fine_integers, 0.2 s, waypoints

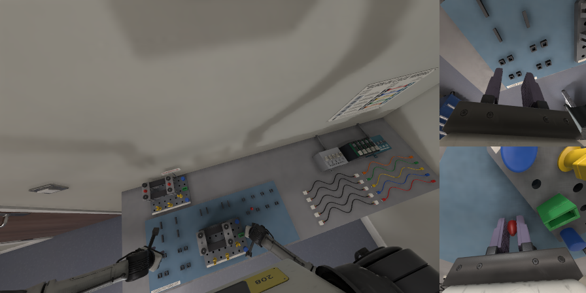R 87 -169 36, 0 0 -100, 51 86 0, 16. L 158 308 185, 0 0 -100, -60 -80 0, 36. Base. Camera 218 -19 1011, 41 -13 -90, -30 -95 0
8664,-16889,3575,8382,30258,-26,1646,15787,30788,18529,29751,-9999,-48,3588,0,0,0

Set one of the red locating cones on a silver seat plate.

8696,-16793,4975,8386,30262,-32,0,15786,30788,18532,29751,-9998,-48,3588,2,4,-1
